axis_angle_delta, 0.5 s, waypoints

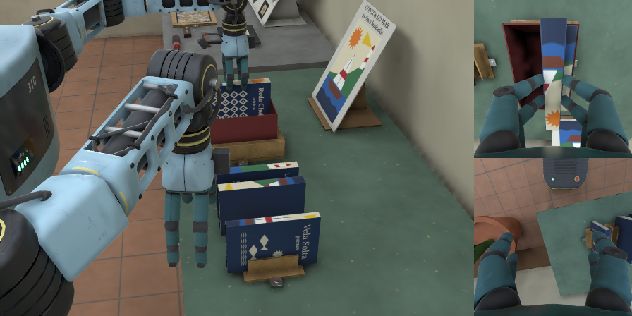R 392 -124 282, 0 0 -100, 0 100 0, 112, tips 19 -66 131, 19 66 131, -19 66 131, -19 -66 131. L 406 558 182, 0 -1 -100, -20 98 -1, 21, tips 19 18 130, 19 -19 130, -19 -19 130, -19 19 130. Base. Camera 496 -691 764, -6 84 -55, 100 6 -2

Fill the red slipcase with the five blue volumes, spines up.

right position: 0.0 0.0 0.0
left position: -0.1 0.1 -3.3; rotation: 0.36 -0.93 0.02 0.2; gripper: 0.6; thumb: 0.0 -2.5 -1.2; index: 0.0 4.0 -2.6; middle: 0.0 4.0 -2.7; ring: 0.0 -4.0 -2.6
base: 0.0 0.0 0.0
